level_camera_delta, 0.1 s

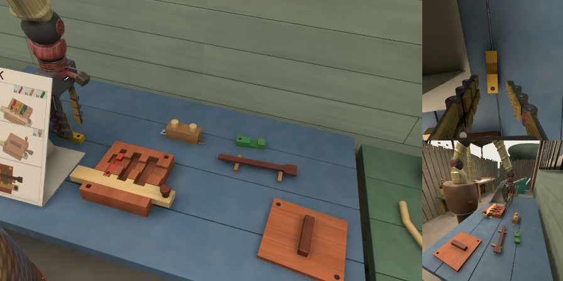R -352 589 708, 0 100 1, 33 -1 94, 47. Camera 1450, 4 66 75, 100 -7 0

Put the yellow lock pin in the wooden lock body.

R500506500500501500491
